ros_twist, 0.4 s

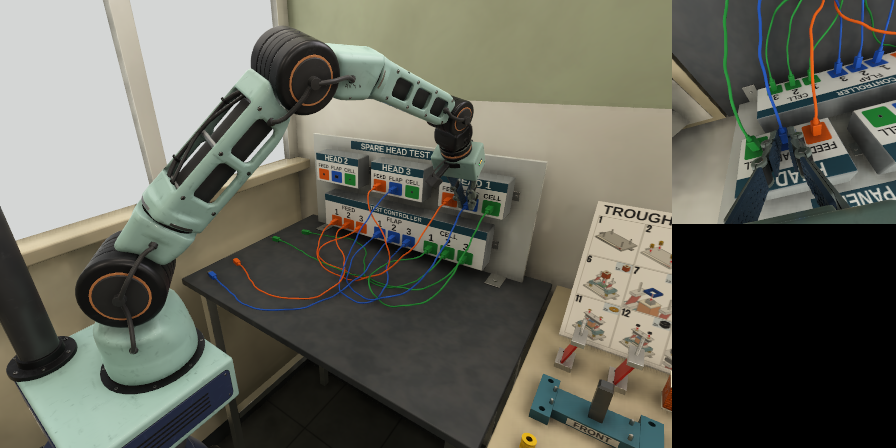R 732 -223 232, 57 0 -82, 0 100 0, 13. Base. Camera -134 -508 570, 71 57 -41, 62 -79 -3

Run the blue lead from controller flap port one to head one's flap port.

twist: {linear: {x: 0.000, y: 0.000, z: -0.001}, angular: {x: 0.00, y: 0.00, z: 0.00}}
gripper: {position: 0.024}
cmd_vel: {linear: {x: -0.001, y: 0.000}, angular: {z: -0.001}}
